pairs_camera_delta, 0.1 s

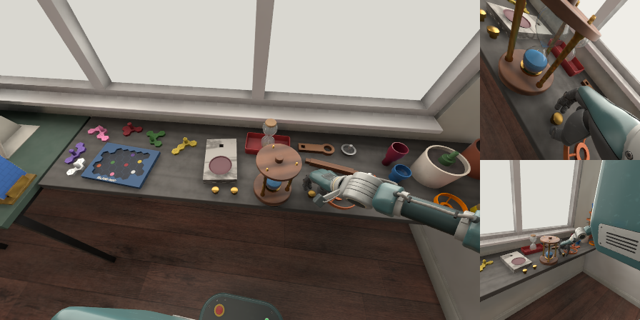R 251 115 715, -1 59 80, -33 -76 56, 34, tips 15 22 124, 24 71 126, 6 71 125, -10 40 66, -22 39 59. Base. Camera 664, 0 -60 -80

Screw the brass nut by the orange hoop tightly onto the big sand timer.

position x=+0 y=+0 z=+0 rotation rx=+0.0 ry=+0.1 rz=+0.0 grip=-8 thumb thumb_x=+0 thumb_y=+6 thumb_z=+0 index index_x=+0 index_y=-7 index_z=+0 middle middle_x=+0 middle_y=-5 middle_z=+0 ring ring_x=+0 ring_y=+0 ring_z=-1 little little_x=+0 little_y=+0 little_z=+0 | base forward=+0 left=+0 turn_left=+0.0
